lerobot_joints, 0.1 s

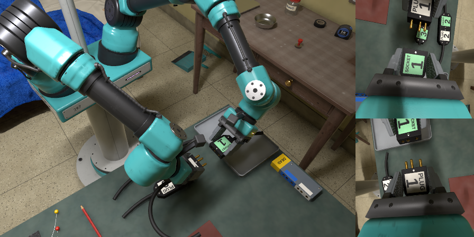R joints -7 48 79 31 48 84, 713 -84 939, 10 69 -72, 99 -15 0, 54. L joints -10 56 66 28 63 80, 730 32 940, -10 -69 -72, -99 14 0, 55. Camera 973 -386 1621, -46 44 -77, 69 72 0
{"right_j1.pos": -6.7, "right_j2.pos": 47.9, "right_j3.pos": 79.4, "right_j4.pos": 31.1, "right_j5.pos": 48.0, "right_j6.pos": 84.1, "right_grip.pos": 58, "left_j1.pos": -10.2, "left_j2.pos": 55.5, "left_j3.pos": 65.8, "left_j4.pos": 27.6, "left_j5.pos": 63.3, "left_j6.pos": 79.6, "left_grip.pos": 58}

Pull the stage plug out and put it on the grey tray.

{"right_j1.pos": -7.5, "right_j2.pos": 48.0, "right_j3.pos": 79.9, "right_j4.pos": 31.2, "right_j5.pos": 47.1, "right_j6.pos": 84.5, "right_grip.pos": 47, "left_j1.pos": -9.6, "left_j2.pos": 55.4, "left_j3.pos": 65.8, "left_j4.pos": 27.5, "left_j5.pos": 63.6, "left_j6.pos": 79.1, "left_grip.pos": 47}
